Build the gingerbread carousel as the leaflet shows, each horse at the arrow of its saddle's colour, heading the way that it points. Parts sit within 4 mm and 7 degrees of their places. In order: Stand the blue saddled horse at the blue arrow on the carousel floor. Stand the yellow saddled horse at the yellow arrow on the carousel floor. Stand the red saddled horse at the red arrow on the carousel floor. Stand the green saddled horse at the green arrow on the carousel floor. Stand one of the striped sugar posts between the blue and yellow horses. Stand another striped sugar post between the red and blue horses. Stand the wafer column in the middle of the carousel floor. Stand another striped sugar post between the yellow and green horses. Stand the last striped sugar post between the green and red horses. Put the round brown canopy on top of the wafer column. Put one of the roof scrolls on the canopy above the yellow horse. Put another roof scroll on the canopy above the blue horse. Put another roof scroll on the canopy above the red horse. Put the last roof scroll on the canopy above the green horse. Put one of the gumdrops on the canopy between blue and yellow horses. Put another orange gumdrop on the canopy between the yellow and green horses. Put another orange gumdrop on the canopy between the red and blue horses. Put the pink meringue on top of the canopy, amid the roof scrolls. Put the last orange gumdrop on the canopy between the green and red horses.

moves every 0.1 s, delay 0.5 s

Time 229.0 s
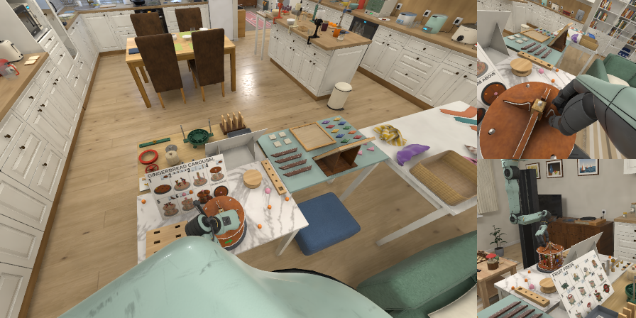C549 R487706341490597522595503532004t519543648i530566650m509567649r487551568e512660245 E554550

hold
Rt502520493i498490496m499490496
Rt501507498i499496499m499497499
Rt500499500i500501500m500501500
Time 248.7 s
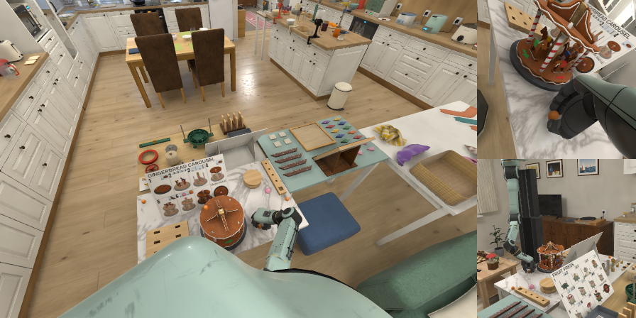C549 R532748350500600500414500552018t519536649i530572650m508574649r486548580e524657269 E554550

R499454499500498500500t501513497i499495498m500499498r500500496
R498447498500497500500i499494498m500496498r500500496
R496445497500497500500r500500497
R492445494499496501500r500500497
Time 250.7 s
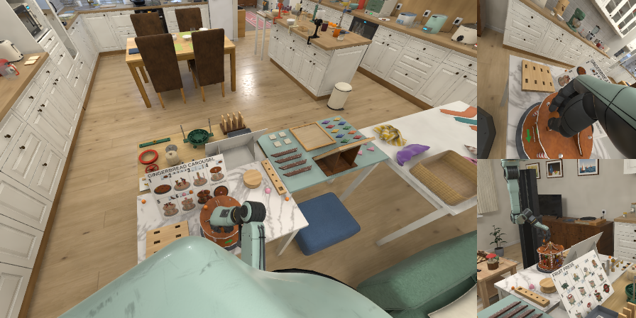C549 R479699329501600500406501534012t519539648i531569650m508572649r486551568e512660240 E554550

hold
hold
hold
hold
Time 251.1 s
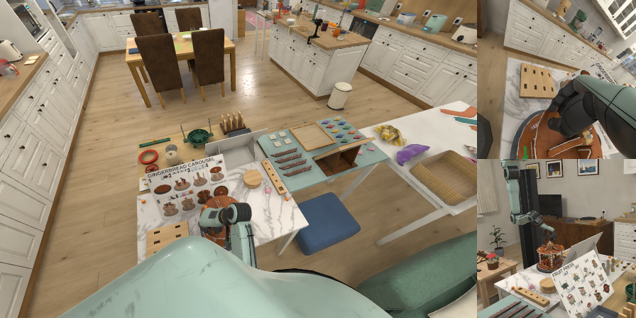C549 R472703329500600500406500533012t519539648i531569650m508572649r486551568e512660240 E554550

R500503501
R500505501
R500505501
R500504500
R500504500
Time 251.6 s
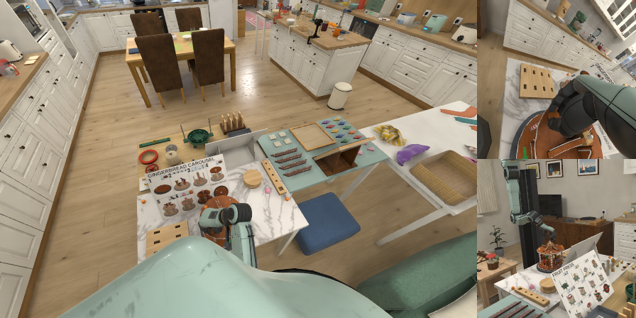C549 R472703329500600500406500533012t519539648i531569650m508572649r486551568e512660240 E554550

R500504500
R500504500
R500505500
R500505500
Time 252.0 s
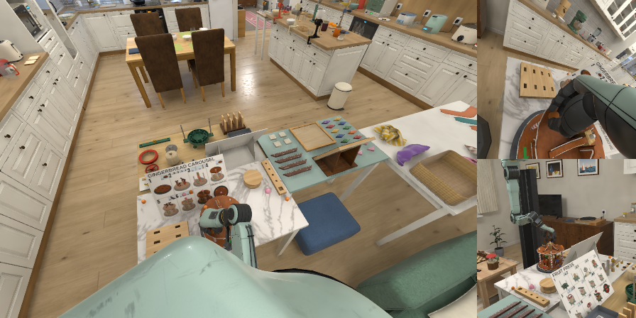C549 R472705330500600500406500533012t519539648i531569650m508572649r486551568e512660240 E554550

R500504500
hold
R501501499
hold
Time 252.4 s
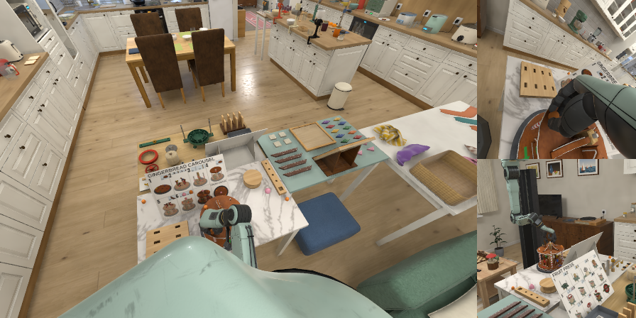C549 R472707330500600500406500533012t519539648i531569650m508572649r486551568e512660240 E554550

R500501500
hold
hold
Rt501507499i499496499
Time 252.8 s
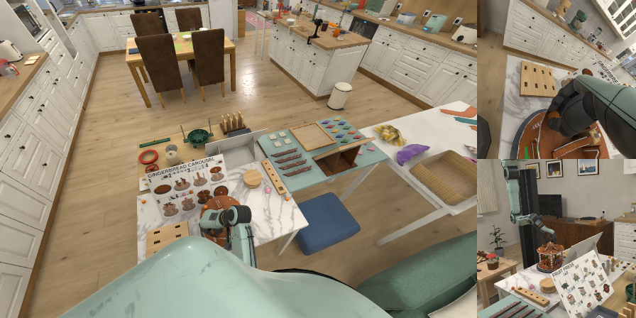C549 R472708330500600500406500533012t519539648i531569650m508572649r486551568e512660240 E554550

Rt500502500i500499500m500499500
Rt500499500i500501500m500501500
hold
Ri500501500m500501500
Rt500499500i500501500m500501500
Rt500497500i500503500m500503500
Rt500492500i500510500m500508500r500499503
Rt500487500i499514500m500510500r500498507
Rt500486500i500512500r500497508
Rt500489500i499508500r500499506
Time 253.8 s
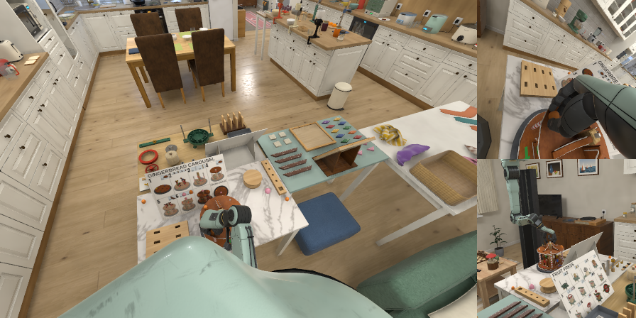C549 R472708330500600500406500533015t519538649i531571650m508573650r486551568e512660240 E554550

Ri500502500r500499505
Rt501500500r500500503
Rt500503500r500500502
Rt500508500i500499500m500498500
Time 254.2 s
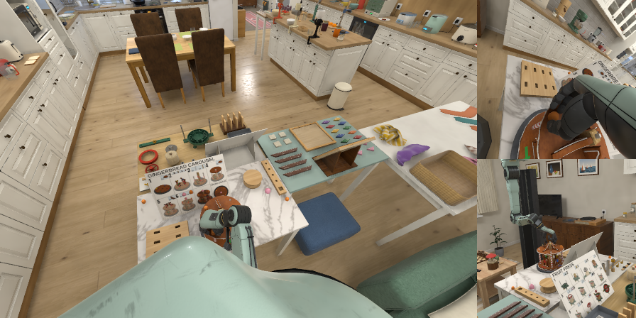C549 R472708330500600500406500533035t519529648i531582650m508583650r486550573e512660240 E554550

Rt500510499i499497499m500496499r500500497
Rt501511499i499495499m500496499
R500501500t501509499r500500496
Rt500496501i501501501m501504501r500500503
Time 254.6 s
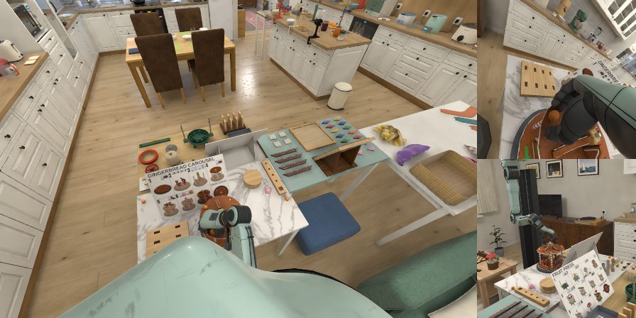C549 R472708330500600500406500533044t519522648i531586650m508584650r486548579e512660240 E554550

Rt499492501i501503501
Rt499491502
Rt499495501m500501500
hold
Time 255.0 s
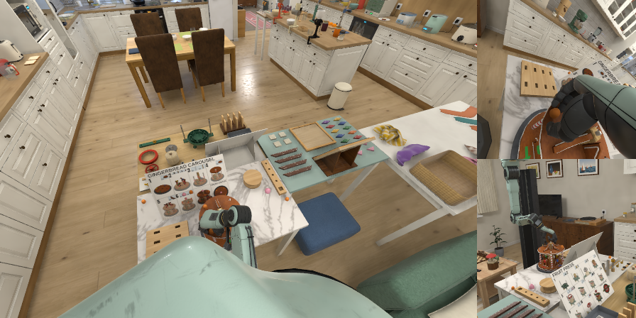C549 R472708330500600500406500533030t520533648i530582649m508581649r486549576e512660240 E554550

Rt500498500
R500499500
R500491500t500499500
R498480501t500501500
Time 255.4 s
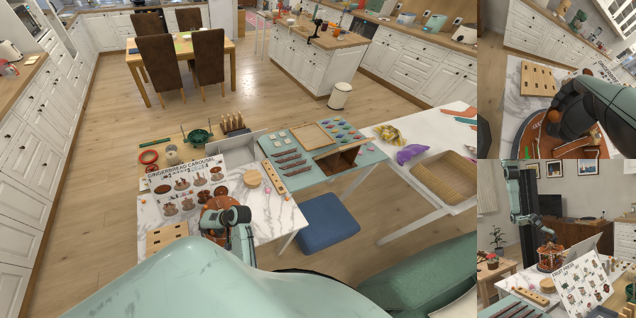C549 R472708330500600500406500533039t519526649i531584650m509585650r486549580e512660240 E554550

R489470506500502501500t500503500
R477464512499504500500
R465464518499506500500
R456466522500507500500
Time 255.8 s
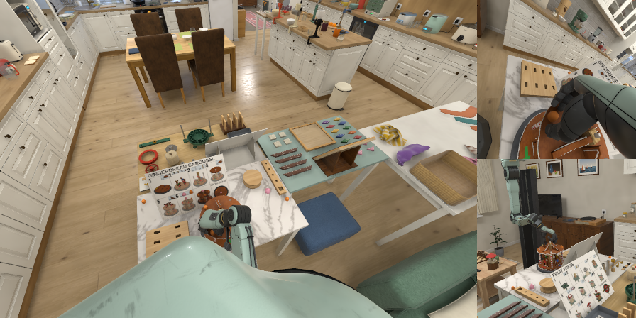C549 R472707330500600500406500533041t519525649i531585650m508585650r486549580e512660240 E554550

R453468524500508500500
R453470524500509501500
R453470523500509501500
R452469523501509501500
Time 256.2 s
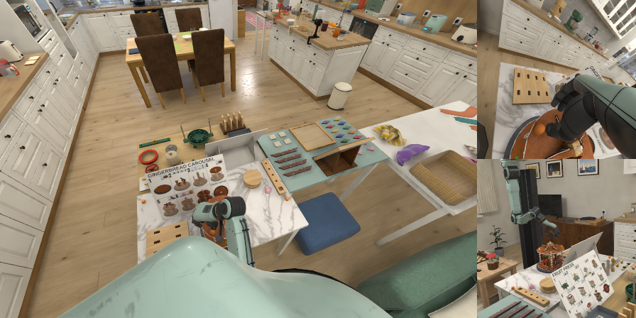C549 R462692335500600499408500539038t519527649i531585650m508585650r486549580e511660248 E554550

R452470524501509501500
R452470524501509501500
R453470524501510501500
R453470524501510500500
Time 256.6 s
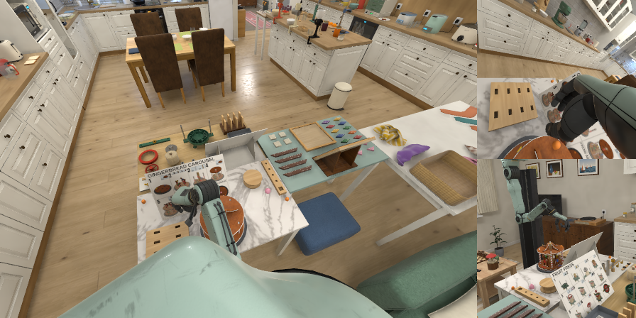C549 R441678345500600499414501550038t519527649i531585650m508585650r486549580e503658265 E554550

R453470524500510500500
R453469524501510501500
R453469524501509501500
R453470524501509501500
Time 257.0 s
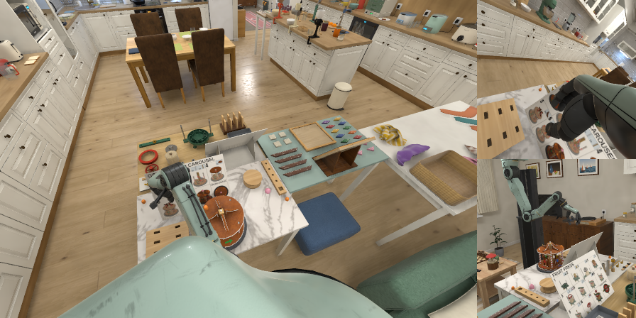C549 R420665356500600499422500563038t519527649i531585650m508585650r486549580e488651280 E554550

R453470525501509500500
R454470524501509500500
R456472522501508501500
R458474522501507501500
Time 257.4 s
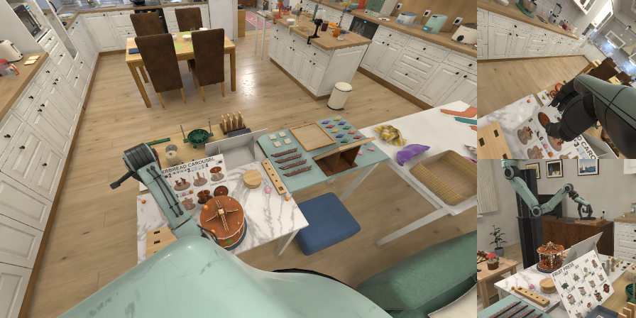C549 R399651367500600499432501574038t519528649i531585650m508585650r486549580e470639293 E554550

R463476520502506501500
R467479517502505501500
R472485515501504500500
R479494513501503500500
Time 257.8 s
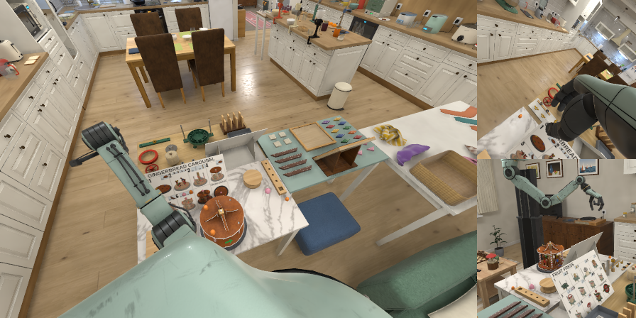C549 R378638377500600498443501582038t519528649i531585650m508585650r486549580e453620303 E554550

R486501509501502501500
R494503504
hold
hold
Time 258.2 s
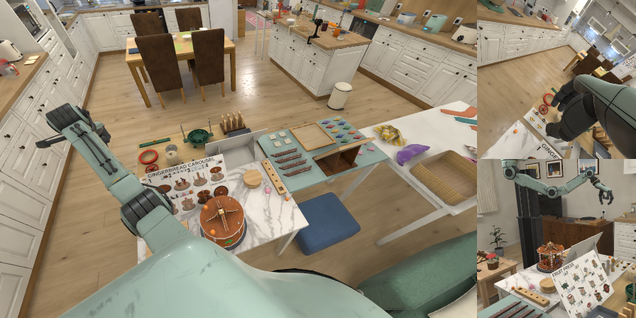C549 R362628385500600499450501587038t519528649i531585650m508585650r486549580e442599308 E554550

hold
hold
R500500501
R500500501
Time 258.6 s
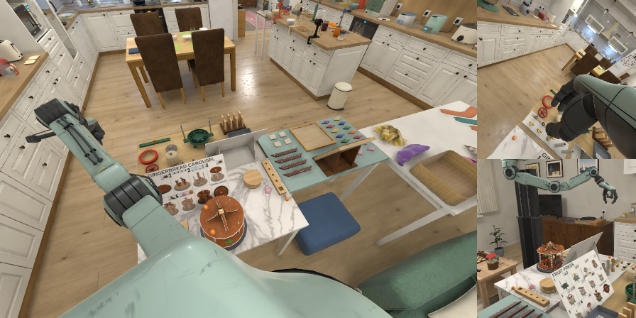C549 R358629387500600499451501587038t519528649i531585650m508585650r486549580e440594309 E554550

hold
R501500500
hold
hold
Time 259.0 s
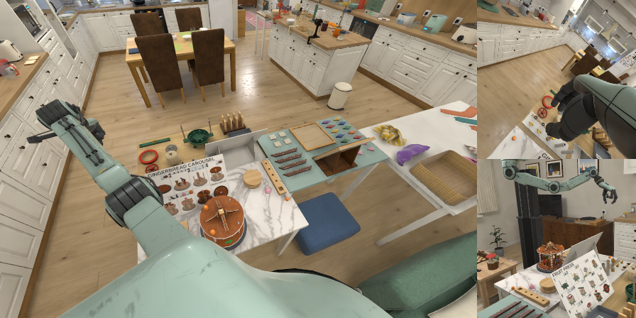C549 R358629388500600500451500587038t519528649i531585650m508585650r486549580e440594309 E554550

hold
R500501500
R500504500e500503500
R500507500e500507500
R500509499e500511500
R500512499e500514500
R500516500e500517500
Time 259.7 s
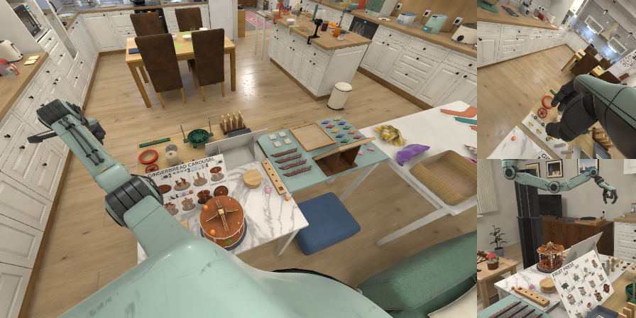C549 R358629388499600500451500587038t519528649i531585650m508585650r486549580e440594309 E554550

R501519500e500519500
R501521500e500520500
R500524500e500521499
R500524500e500522499
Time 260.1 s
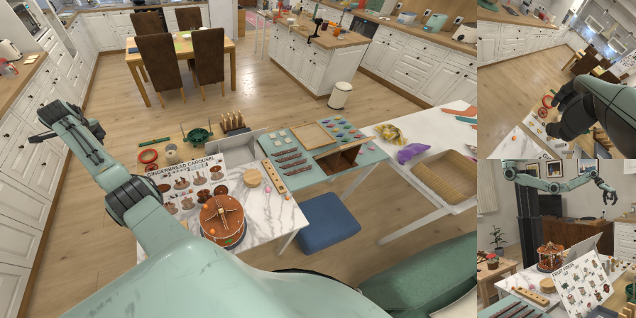C549 R358629388499600500451500587038t519528649i531585650m508585650r486549580e440595309 E554550

R500521499e500522499
R500519499e500520500
R500518500e500519500
R501520500e500520500
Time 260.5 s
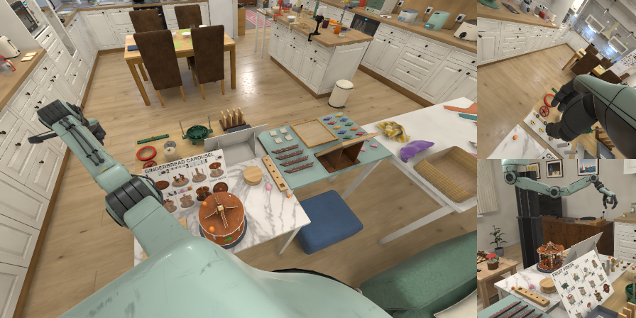C549 R358630388500600499451500587038t519528649i531585650m508585650r486549580e440596309 E554550

R501520500e500520500
R500518500e500519500
R500519500e499519500
R500519499e500519500
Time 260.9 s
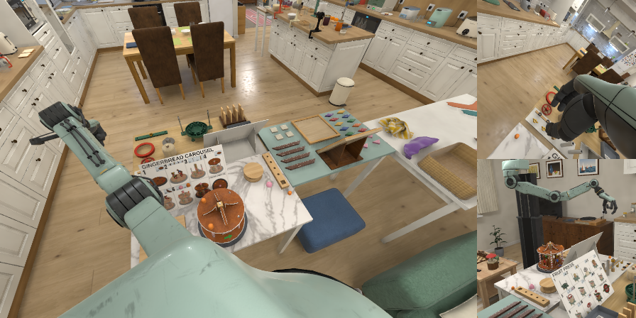C549 R358631388500600500451500587038t519528649i531585650m508585650r486549580e440596309 E554550

R500518499e500519500
R500518500e500519500
R500520500e500520500
R501519500e500520500
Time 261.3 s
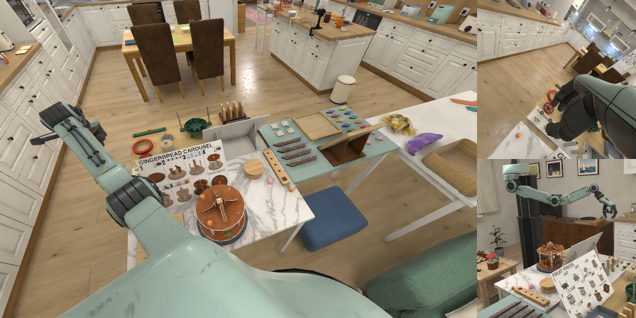C549 R358631388500600500451500587038t519528649i531585650m508585650r486549580e440596309 E554550

R501519500e500520500
R500519500e500520500
R500521499e500521500
R500520499e500520499
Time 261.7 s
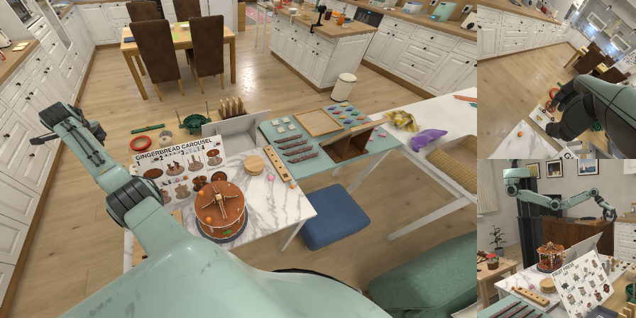C549 R358631388500600500451500587038t519528649i531585650m508585650r486549580e440596309 E554550

R500517500e500518500
R500519500e500519500
R501520500e500520500
R501519500e500520500
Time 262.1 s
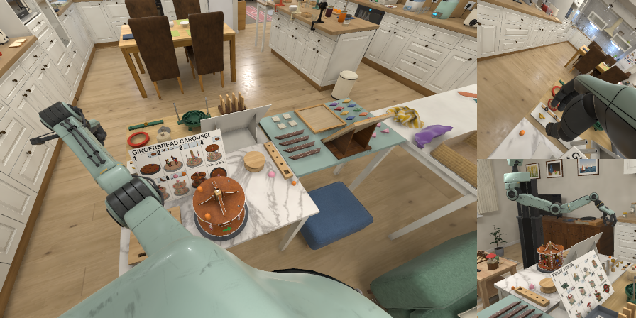C549 R358631388500600500451500587038t519528649i531585650m508585650r486549580e440596309 E554550

R500518500e500519500
R500520499e500520500
R500519499e500520500
R500519500e500520500
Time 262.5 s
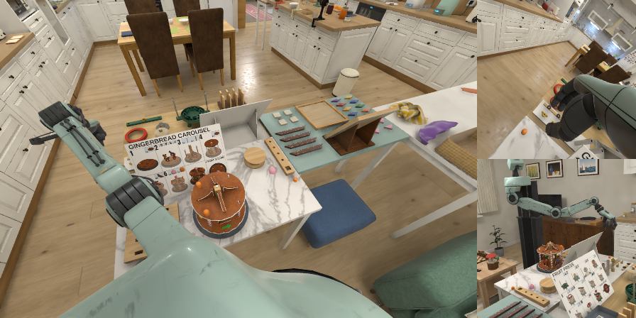C549 R358631388500600500451500587038t519528649i531585650m508585650r486549580e440596309 E554550

R500520500e500520500
R500519500e500520500
R500519500e500520500
R501521500e500521500
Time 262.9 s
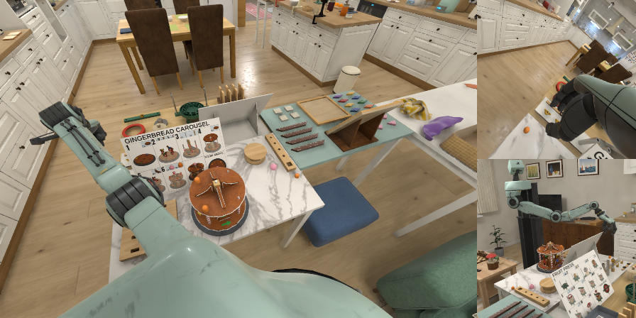C549 R358631388500600499451500587038t519528649i531585650m508585650r486549580e440596309 E554550

R501520500e500521500
R500520500e500521500
R500521499e500521499
R500519499e500519499
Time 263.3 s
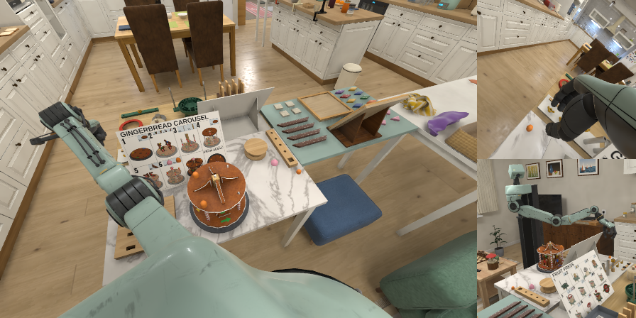C549 R358630388499600500451500587038t519528649i531585650m508585650r486549580e440596309 E554550

R500517500e499518500
R500518500e499519500
R500518500e500520500
R500516500e499519500
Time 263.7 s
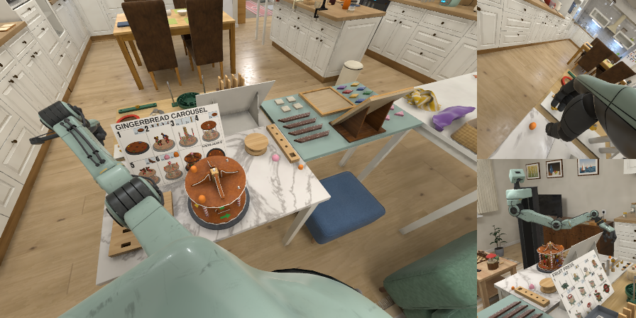C549 R358631388500600500451500587038t519528649i531585650m508585650r486549580e440596309 E554550

R501513500e499516500
R501510499e500511500
R500507499e500507500
hold
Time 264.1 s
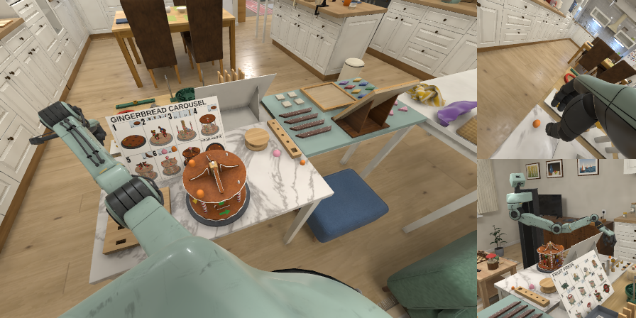C549 R358630388500600500451500587038t519528649i531585650m508585650r486549580e440595309 E554550

R500501500
hold
hold
R501499500
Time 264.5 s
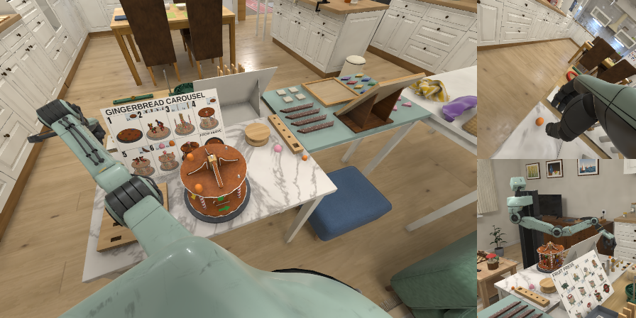C549 R358629388499600500451500587038t519528649i531585650m508585650r486549580e440594309 E554550

R500500499
R500511499
R500523499501501499500
R500523500
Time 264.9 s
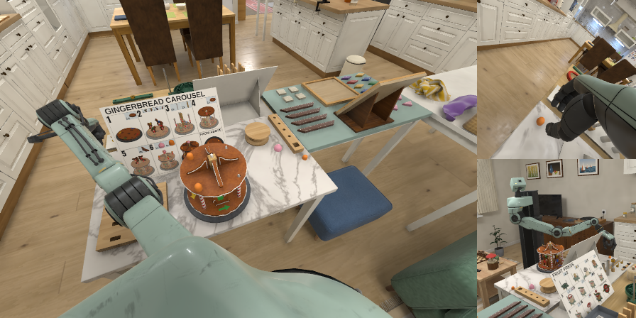C549 R358629388499600500451500587038t519528649i531585650m508585650r486549580e440594309 E554550

R500515499
R501508499
hold
hold
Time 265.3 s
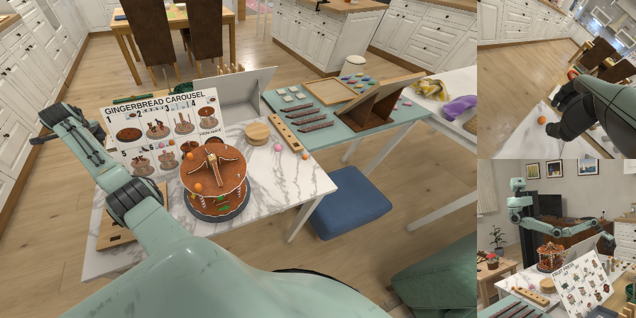C549 R358634388500600500452500588038t519528649i531585650m508585650r486549580e440596308 E554550

hold
hold
hold
hold
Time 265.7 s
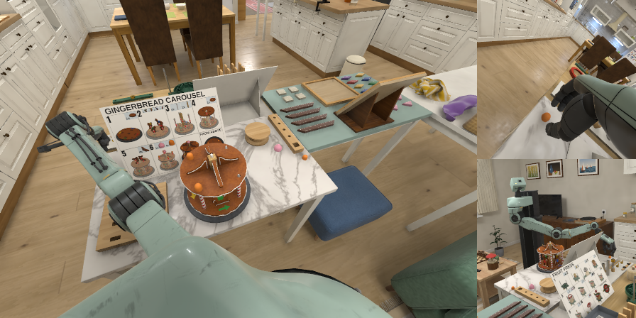C549 R358638388500600500452500588038t519528649i531585650m508585650r486549580e440598308 E554550

hold
hold
R500499500
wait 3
R499505500
R499512501
R498517502500499501500
R498520503
R498517503
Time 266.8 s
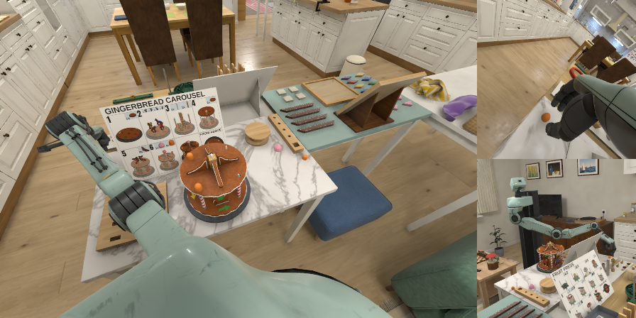C549 R358638388500600500452500588038t519528649i531585650m508585650r486549580e440597308 E554550

R498512502
hold
R500501500
hold
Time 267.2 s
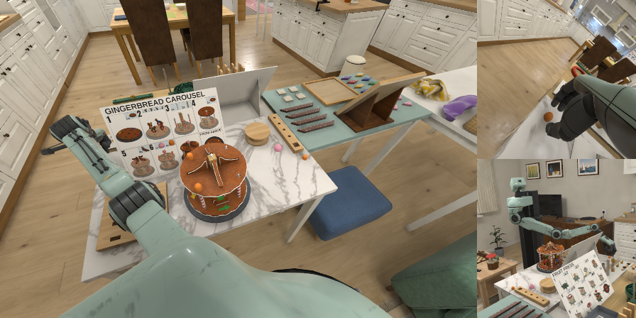C549 R358644388500600500451500587038t519528649i531585650m508585650r486549580e441598308 E554550

R500500500499500500500
hold
hold
Rt500503500i500498500m500498500
